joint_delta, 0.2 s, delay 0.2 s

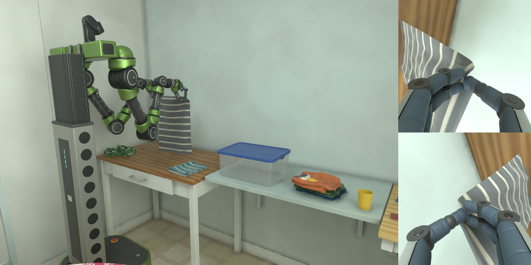R joints -16 23 133 -26 -75 -158, 631 -143 1240, 69 0 -72, -69 27 -67, 0, tips 0 -5 141, 12 6 144, -12 7 145. L joints -16 23 133 -25 -74 -161, 630 137 1240, 69 0 -72, 71 21 68, 0, tips 0 7 141, 12 -8 144, -12 -7 144. Torso joints 648. Base. Camera -837 -1559 1400, 74 65 -20, 66 -75 -2

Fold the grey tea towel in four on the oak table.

R512520450503557517500t500515492i500486493m500485493 L512518451505561510500t500483491i500514494m500514493 B500500500
